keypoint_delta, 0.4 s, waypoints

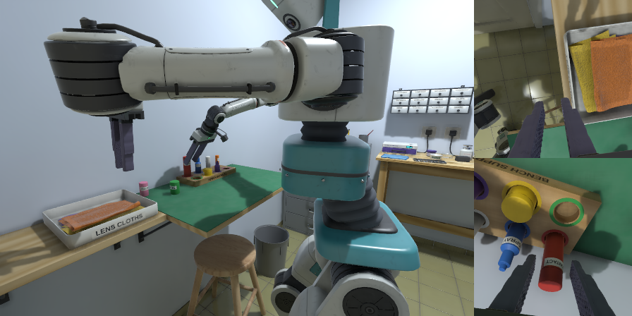R -219 231 1029, -51 82 26, -45 0 -89, 51. L -286 133 552, -5 100 4, -80 -7 60, 25. Base. Camera 336, 0 21 98, 100 1 0

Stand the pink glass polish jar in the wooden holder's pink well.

R511483467497500498500500496 L500500500
